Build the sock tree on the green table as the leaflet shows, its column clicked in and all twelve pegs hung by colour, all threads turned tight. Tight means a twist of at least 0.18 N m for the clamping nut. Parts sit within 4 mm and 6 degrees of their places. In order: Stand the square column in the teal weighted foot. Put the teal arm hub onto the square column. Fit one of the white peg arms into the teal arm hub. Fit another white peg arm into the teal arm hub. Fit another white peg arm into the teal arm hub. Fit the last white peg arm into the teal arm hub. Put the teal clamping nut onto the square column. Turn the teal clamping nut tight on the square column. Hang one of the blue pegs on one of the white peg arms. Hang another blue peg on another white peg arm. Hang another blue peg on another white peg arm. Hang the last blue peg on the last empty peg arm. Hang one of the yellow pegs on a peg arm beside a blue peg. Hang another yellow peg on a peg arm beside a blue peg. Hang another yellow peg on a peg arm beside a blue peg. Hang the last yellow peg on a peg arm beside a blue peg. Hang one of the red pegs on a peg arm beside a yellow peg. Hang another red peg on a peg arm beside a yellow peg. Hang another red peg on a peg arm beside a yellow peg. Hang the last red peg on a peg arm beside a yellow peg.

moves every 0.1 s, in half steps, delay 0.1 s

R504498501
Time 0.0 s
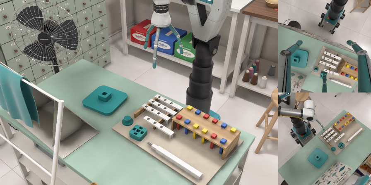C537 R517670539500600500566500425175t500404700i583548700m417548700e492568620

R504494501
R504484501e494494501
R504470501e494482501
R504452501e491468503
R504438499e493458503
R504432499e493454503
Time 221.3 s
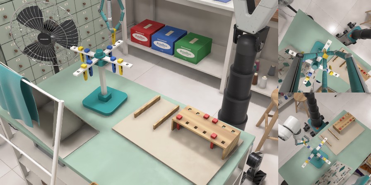C537 R466644551500600500585500447014t500490698i512507699m487508699e498580634

R504498499500502500500
hold
hold
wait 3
R504496499i481494493
hold
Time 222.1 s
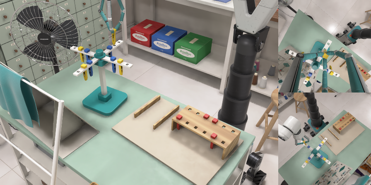C537 R466644551500600500584500446014t500490699i512507699m487509699e498580633

hold
R506498501
R506502503
R506512503
R504520503
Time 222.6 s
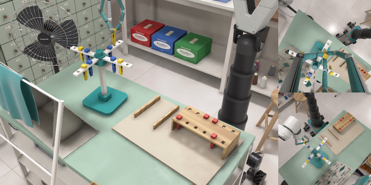C537 R466645551500600500584500446014t500490698i512508699m487509699e498580634

hold
R502510498t500506498i481495493
R504502499
hold
hold
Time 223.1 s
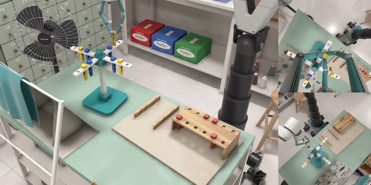C537 R466647551500600500584500446014t500490698i512508699m487509699e498581634

hold
R502522500e501502504
R502548500
R502572500
R502580500
R502562500
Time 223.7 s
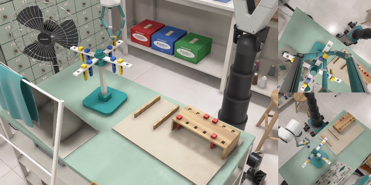C537 R466656551500600500584500446014t500490698i512508699m487509699e498583634

hold
hold
hold
hold
hold
Rt500503499i491497497m510497497
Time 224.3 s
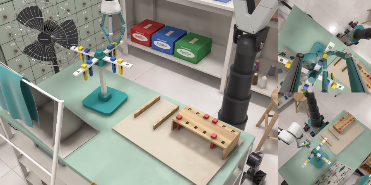C537 R465661552500600500584500446014t500490698i512508699m486509699e498584634

R504494501t500499500i500500501m500500501
Ri501501500m499500500
Rt500498500i501501500m499501500
R502492498t500498500i501501499m499501499
R504486499t500497500i502501500m498501500
R505464497500498500500t500490501i507504500m493504500
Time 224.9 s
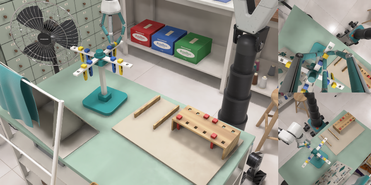C537 R465661552500600500584500446020t500487699i514509699m484510699e498584634

R514446488500494500500t500488501i508504500m492504500
R539448460500482500500i506503500m495503500
R570466425500470500500m499500500
R595494394500456500500e482480428
R610516379500448500500t500499500
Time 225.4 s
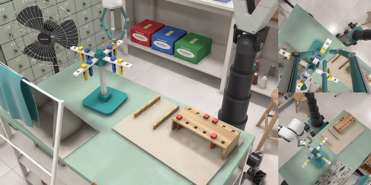C537 R471653545500600500589500454039t500475700i522513699m477513699e496581628

R617530374500440500500
R619534372500436500500
R619536372500432500500
R619538372498432500500e491504375
R619538372498430500500e497506372
